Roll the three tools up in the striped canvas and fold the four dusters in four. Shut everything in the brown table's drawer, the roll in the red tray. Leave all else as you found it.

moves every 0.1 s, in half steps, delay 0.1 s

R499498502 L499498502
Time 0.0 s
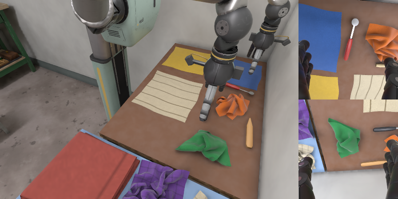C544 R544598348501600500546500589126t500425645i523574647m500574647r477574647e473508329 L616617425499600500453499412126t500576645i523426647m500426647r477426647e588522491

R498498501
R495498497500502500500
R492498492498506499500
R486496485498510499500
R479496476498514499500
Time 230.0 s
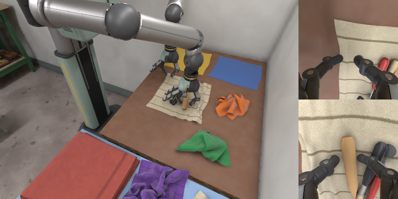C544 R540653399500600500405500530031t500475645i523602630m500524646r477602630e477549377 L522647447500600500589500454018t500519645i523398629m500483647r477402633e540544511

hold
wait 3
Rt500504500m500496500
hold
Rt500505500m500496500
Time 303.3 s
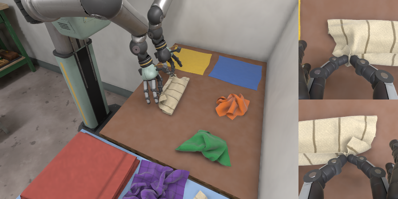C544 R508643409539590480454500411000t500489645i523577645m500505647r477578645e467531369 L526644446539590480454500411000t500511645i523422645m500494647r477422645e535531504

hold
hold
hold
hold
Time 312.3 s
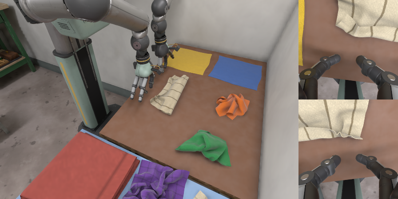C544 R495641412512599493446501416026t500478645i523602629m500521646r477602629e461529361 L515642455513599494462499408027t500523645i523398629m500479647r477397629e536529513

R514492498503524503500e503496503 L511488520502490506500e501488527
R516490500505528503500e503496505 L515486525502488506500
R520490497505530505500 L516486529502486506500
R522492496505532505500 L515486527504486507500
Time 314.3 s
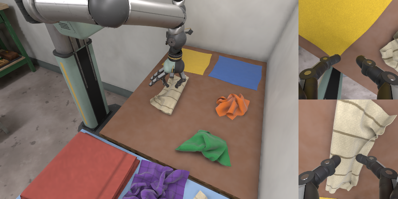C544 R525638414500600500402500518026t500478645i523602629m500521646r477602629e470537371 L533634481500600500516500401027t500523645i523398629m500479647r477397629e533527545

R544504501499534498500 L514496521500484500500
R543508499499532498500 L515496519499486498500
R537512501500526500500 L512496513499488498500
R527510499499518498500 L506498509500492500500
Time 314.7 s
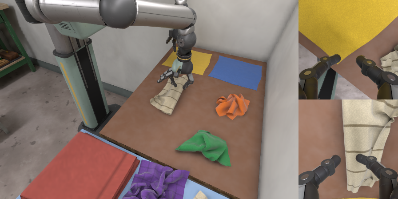C544 R534639414500600500409500541026t500478645i523602629m500521646r477602629e474541378 L536634485500600500527500404027t500523645i523398629m500479647r477397629e531527551

R514506498
L498498501502498499500
R498498499500500500500
hold
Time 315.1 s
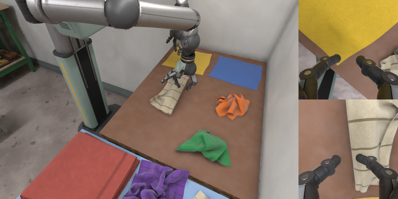C544 R538640414500600500411500546026t500478645i523602629m500521646r477602629e476543382 L537633486500600500530500405027t500523645i523398629m500479647r477397629e531528552

hold
Rt500499501
Rt500492503i500496503m500507502r500497503
Rt500475506i500487510m500521504r500488509
Rt500462504i500478515m500540503r500478515
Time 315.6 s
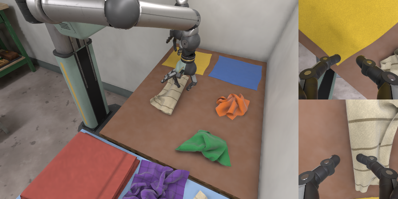C544 R538640414500600500411500547032t500474646i523601631m500524647r477601630e476543382 L537634486500600500530500405027t500523645i523398629m500479647r477397629e531528551

Rt500456498i500476514m500542499r500477513
Rt500468496r500482510
Rm500519496r500490505
Rt500489496r500495502
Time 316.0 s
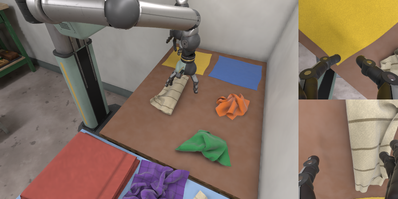C544 R538640414500600500411500547116t500433648i523577645m500567649r477577645e476543382 L537634486500600500530500405027t500523645i523398629m500479647r477397629e531528551

Ri500498501
Rt500495498
R496504499
R496510501
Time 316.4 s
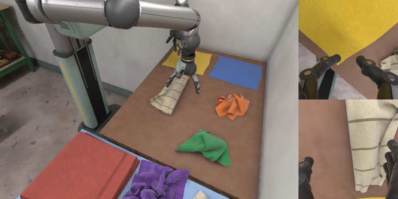C544 R538641414500600500411500547126t500426645i523574646m500574647r477574647e476543382 L537633486500600500530500405027t500523645i523398629m500479647r477397629e531528551

R496516501
R496520501
R494524500
R494524500
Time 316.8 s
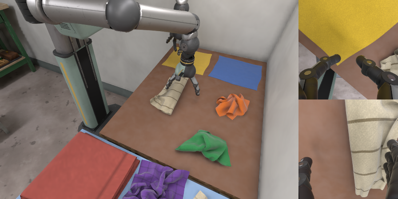C544 R537645415500600500411500547126t500424645i523574647m500574647r477574647e477545382 L537634486500600500530500405027t500523645i523398629m500479647r477397629e531528551

R496522499
R496522501
R494518502
R494512500e503504505
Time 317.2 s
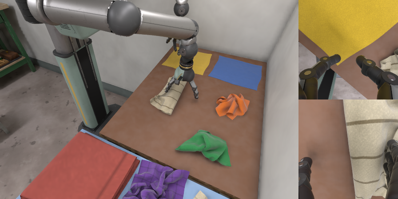C544 R537650415500600500412500547126t500424645i523574647m500574647r477574647e477549383 L537633486500600500530500405027t500523645i523398629m500479647r477397629e531528551

R496504499
R498500499
hold
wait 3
R498500501
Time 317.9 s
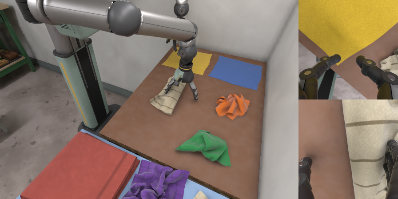C544 R537651415500600500411500547126t500424645i523574647m500574647r477574647e477549383 L537634486500600500530500405027t500523645i523398629m500479647r477397629e531528551

hold
R496500499
R496500499
hold
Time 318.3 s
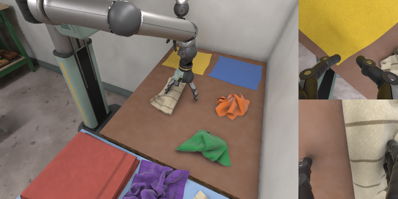C544 R537652415500600500412500547126t500424645i523574647m500574647r477574647e477549383 L537634486500600500530500405027t500523645i523398629m500479647r477397629e531528551

R498500501
hold
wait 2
R496498499
R492500500
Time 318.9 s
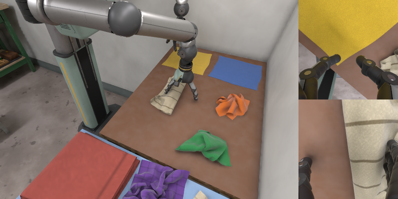C544 R537652415500600500411500547126t500424645i523574647m500574647r477574647e477549384 L537633486500600500530500405027t500523645i523398629m500479647r477397629e531528551

R486500504
R481500507
R480500509
R480502509
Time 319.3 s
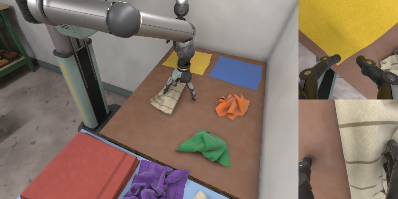C544 R534653416500600500412500547126t500424645i523574647m500574647r477574647e476549382 L537633486500600500530500405027t500523645i523398629m500479647r477397629e531528551

R479502507
R479500507
R477502508
R480500509
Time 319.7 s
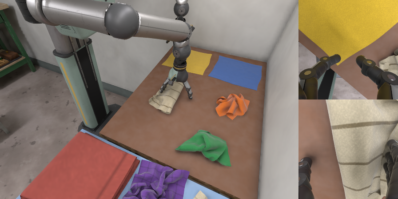C544 R530653418500600500412500547126t500424645i523574647m500574647r477574647e476550380 L537633486500600500530500405027t500523645i523398629m500479647r477397629e531528551

R480500509
R480500509m500500499
R481500507
R485500506
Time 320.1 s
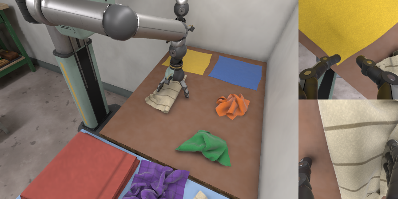C544 R526653420500600500411500547126t500424645i523574647m500573647r477574646e475550378 L537634486500600500530500405027t500523645i523398629m500479647r477397629e531528551

R490500503
R494500502m500501500
hold
hold
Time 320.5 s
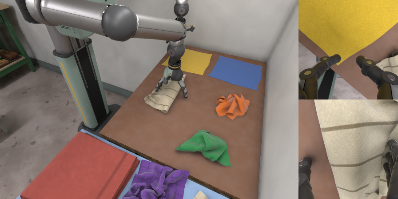C544 R525653421500600500412500547126t500424645i523574647m500574646r477574646e474550378 L537634486500600500530500405027t500523645i523398629m500479647r477397629e531528551

hold
hold
R498494499
R498488499
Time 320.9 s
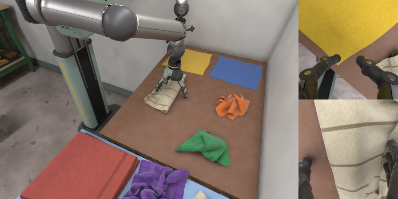C544 R525653421500600500412499547126t500424645i523574647m500575646r477574646e474550378 L537634486500600500530500405027t500523645i523398629m500479647r477397629e531528551

R498484501499498498500
R498484501
hold
hold
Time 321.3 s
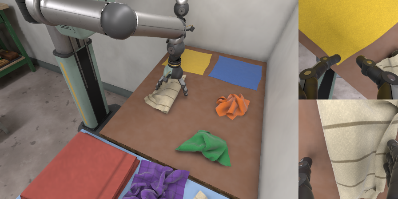C544 R525650421500600500411500546126t500424645i523574647m500575646r477574646e474548377 L537633486500600500530500405027t500523645i523398629m500479647r477397629e531528551

hold
Rt500504500i500497500m500495500r500496500
R498496499t500508500i500493500m500492500r500493500
Rt500511500i500490500m500489500r500490500
Rt500511500i500489500m500490500r500490500
Rt500509500i500489500m500489500r500489500
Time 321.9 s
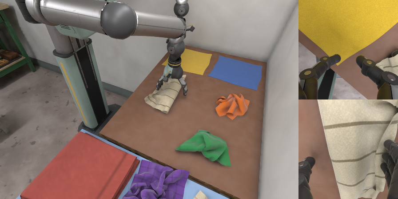C544 R525650421500600500411500546118t500431645i523567647m500567646r477567647e474548377 L537633486500600500530500405027t500523645i523398629m500479647r477397629e531528551

Rt500508500i500489500m500489500r500489500
Rt500506500i500489500m500489500r500489500
Rt500506500i500489500m500489500r500489500
Rt500507500i500489500m500489500r500489500
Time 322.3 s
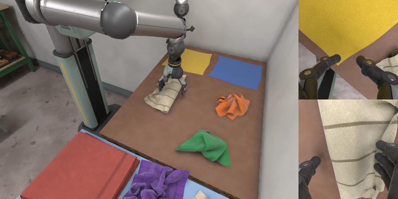C544 R525650421500600500411500546095t500441645i523554647m500554646r477554647e474548377 L537633486500600500530500405027t500523645i523398629m500479647r477397629e531528551

Rt500508500i500496500m500495500r500495500
Rt500509500i500496500m500496500r500496500
Rt500509500r500498500
Rt500500499m500497500
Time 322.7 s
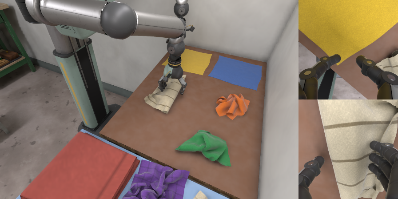C544 R525650421500600500411500546079t500448645i523545647m500545646r477545647e474548377 L537633486500600500530500405027t500523645i523398629m500479647r477397629e531528551

Rt500505500i500494500m500494500r500494500
Rt500500499i500499500m500499500r500499500
Rt500504500
Rt500506500i500498500m500497500r500498500
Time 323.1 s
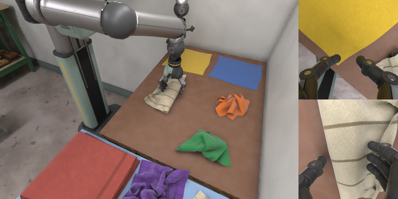C544 R525650421500600500411500546071t500453645i523541647m500541646r477541647e474548377 L537633486500600500530500405027t500523645i523398629m500479647r477397629e531528551

Rt500503500i500501500m500502500r500501500
Rr500501500
R499498498
Rm500501500
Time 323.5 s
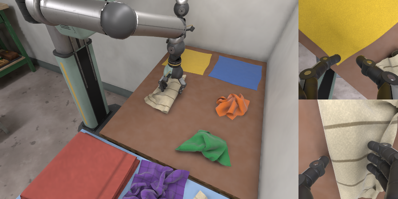C544 R525650421500600500411500546069t500456645i523542647m500542646r477542647e474548377 L537633486500600500530500405027t500523645i523398629m500479647r477397629e531528551

hold
R499498498
hold
hold
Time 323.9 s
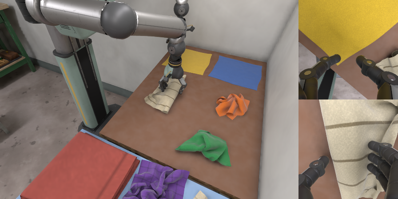C544 R526650420500600500411500546069t500456645i523542647m500543646r477542647e474548377 L537633486500600500530500405027t500523645i523398629m500479647r477397629e531528551

R500498500
hold
R499498498
hold
hold
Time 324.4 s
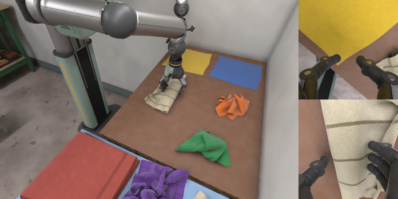C544 R526650420500600500411500546069t500456645i523542647m500543646r477542647e474548377 L537634486500600500530500405027t500523645i523398629m500479647r477397629e531528551

R499498498
hold
R499498498
hold
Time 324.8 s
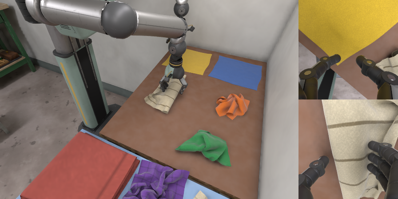C544 R526650420500600500411500546069t500456645i523543647m500543646r477542647e474548377 L537633486500600500530500405027t500523645i523398629m500479647r477397629e531528551

R499498498
hold
hold
hold
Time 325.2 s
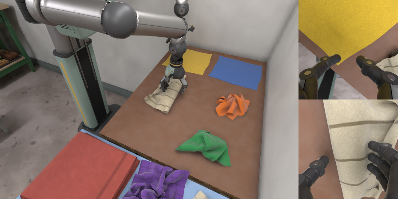C544 R527650420500600500411500546069t500456645i523543647m500543646r477542647e474548378 L537633486500600500530500405027t500523645i523398629m500479647r477397629e531528551

hold
R496500499
R496502499
R498506499
R498506499
R498506501
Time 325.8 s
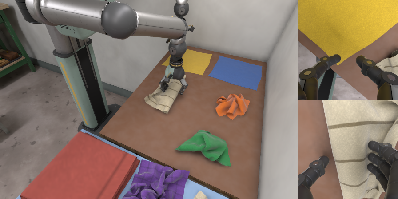C544 R527650420500600500411500546069t500456645i523543647m500543646r477542647e474548378 L537633486500600500530500405027t500523645i523398629m500479647r477397629e531528551

R498506501
R498504499
R498502499
hold
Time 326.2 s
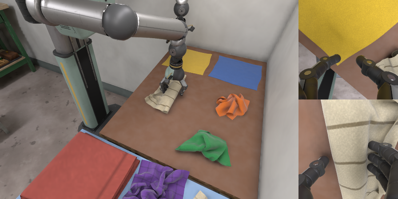C544 R527652420500600500411500546069t500456645i523543647m500543646r477542647e475549378 L537634486500600500530500405027t500523645i523398629m500479647r477397629e531528551

hold
hold
R496500501
R494500502
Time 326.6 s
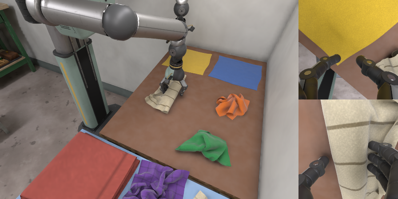C544 R527652420500600500411500546069t500456645i523543647m500543646r477542647e475549378 L537633486500600500530500405027t500523645i523398629m500479647r477397629e531528551

hold
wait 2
Rt500503500i500497500m500496500r500497500
Rt500505500i500495500m500495500r500495500
Rm500495500
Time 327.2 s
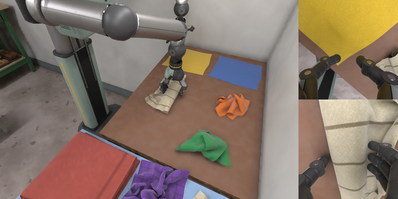C544 R526653420500600500411500546069t500456645i523542647m500542646r477542647e474550378 L537633486500600500530500405027t500523645i523398629m500479647r477397629e531528551

Rt500505500i500495500m500495500r500495500
Rt500505500i500495500m500495500r500495500
Rt500505500i500495500m500495500r500495500
Rt500505500i500495500m500495500r500495500
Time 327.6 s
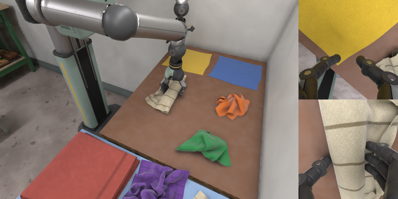C544 R526653420500600500411500546057t500461645i523537647m500536646r477537647e474550378 L537633486500600500530500405027t500523645i523398629m500479647r477397629e531528551

Rt500505500i500495500m500495500r500495500
Rt500505500i500494500m500495500r500495500
Rt500505500i500494500m500495500r500495500
Rt500505500i500494500m500495500r500495500
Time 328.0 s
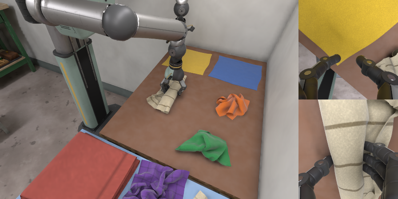C544 R526653420500600500411500546047t500466645i523531647m500531647r477531647e474550378 L537633486500600500530500405027t500523645i523398629m500479647r477397629e531528551

Rt500505500i500494500m500495500r500494500
Rt500501500i500493499m500495500
R498500499i500493499m500494500r500494500
Ri500492499r500493499
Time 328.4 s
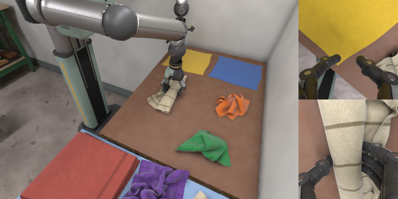C544 R526652420500600500411500546045t500466646i523528648m500528647r477528647e474549378 L537633486500600500530500405027t500523645i523398629m500479647r477397629e531528551

Rt500501499m500494499r500493499
Ri500493499m500494499r500493499
Rt500501499i500498499m500494499
Rt500501499r500494499
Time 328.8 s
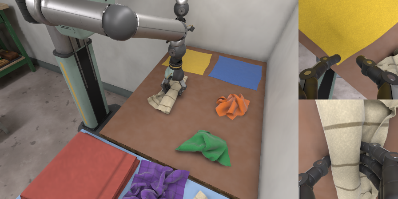C544 R526653420500600500411500546045t500462645i523525647m500524647r477523647e474550378 L537633486500600500530500405027t500523645i523398629m500479647r477397629e531528551

Rt500501500m500494500r500494500
Rt500501500r500494500
Rt500501500m500494500r500494500
Rt500501500m500493499r500493499
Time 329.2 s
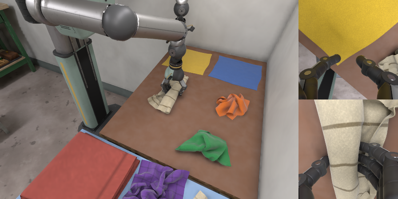C544 R526653420500600500411500546045t500459645i523524647m500522647r477520648e474550378 L537633486500600500530500405027t500523645i523398629m500479647r477397629e531528551

Rt500501500m500492499r500492499
Rt500500499m500492499r500492499
Rm500492499r500492499
Rt500500499m500498499r500492499
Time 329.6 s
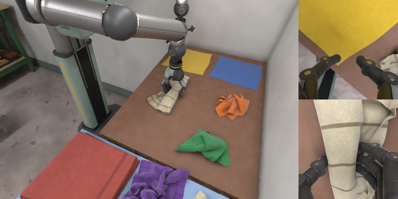C544 R526652420500600500411500546045t500456645i523524647m500519648r477517648e474550378 L537633486500600500530500405027t500523645i523398629m500479647r477397629e531528551

Rt500501500r500492499
Rm500497499r500497499
Rt500508500i500497499m500494498r500495497
Rt500514499i500494498m500491497r500493496
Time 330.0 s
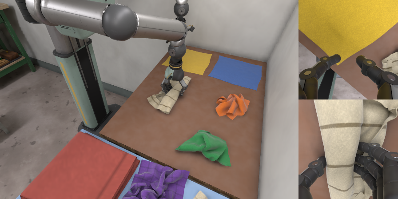C544 R526652420500600500411500546046t500454645i523524647m500517647r477513648e474550378 L537633486500600500530500405027t500523645i523398629m500479647r477397629e531528551

Rt500518498i500492498m500490496r500491496
Rm500490497
Rt500517498i500495499m500490497r500491497
Rt500513498i500494499m500491498r500492498
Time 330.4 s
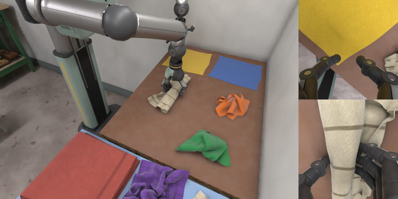C544 R527653420500600500411500546030t500463644i523518645m500511645r477508645e474550378 L537634486500600500530500405027t500523645i523398629m500479647r477397629e531528551

Rt500505500i500496500m500493500r500495500
Rt500501501i500498501m500495501r500496501
Ri500498501m500495500
Rt500503500i500498501m500495499r500496500
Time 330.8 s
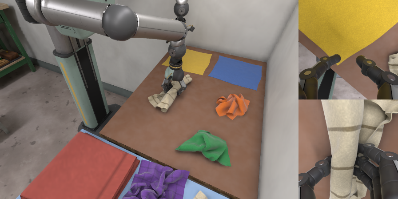C544 R527653420500600500411500546022t500468644i523515645m500508646r477504645e474550378 L537633486500600500530500405027t500523645i523398629m500479647r477397629e531528551

Rt500505499i500497500m500494498r500495499
hold
Ri500497499
hold
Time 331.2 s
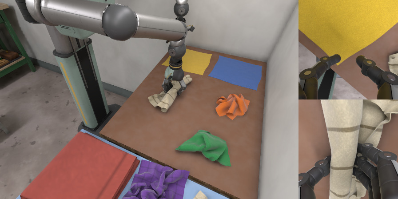C544 R526652420500600500411500546022t500467644i523513646m500506647r477502646e474550378 L537633486500600500530500405027t500523645i523398629m500479647r477397629e531528551

Rt500507499i500497499m500494498r500495498
Rt500506500i500498500r500496499
hold
Rt500506499
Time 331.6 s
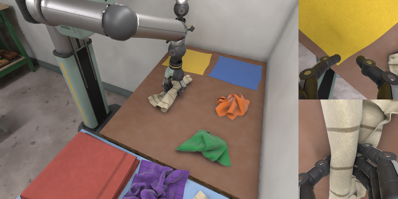C544 R526652420500600500411500546022t500467644i523513646m500506647r477502646e474550378 L537633486500600500530500405027t500523645i523398629m500479647r477397629e531528551

Rt500508499i500497499m500493498r500495498
Rt500510498i500496499r500494498
Rt500511498i500495498m500492497r500493497
Rt500513497i500494498m500491497r500492497
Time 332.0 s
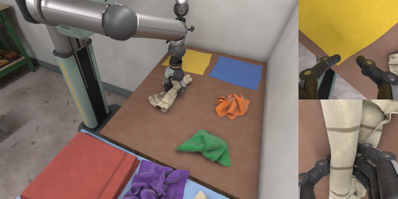C544 R527652420500600500411500546021t500467645i523512646m500506647r477502647e474550378 L537633486500600500530500405027t500523645i523398629m500479647r477397629e531528551

Rt500514497i500494498m500490496r500492496
Rt500515496i500494498r500492496
Rr500492496
Rm500491496
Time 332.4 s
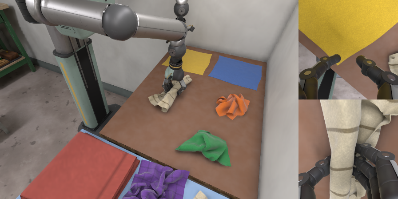C544 R527652420500600500411500546018t500468644i523510646m500504647r477500646e474549378 L537633486500600500530500405027t500523645i523398629m500479647r477397629e531528551

hold
R496496501
R496492501
R498486499500498500500t500513497
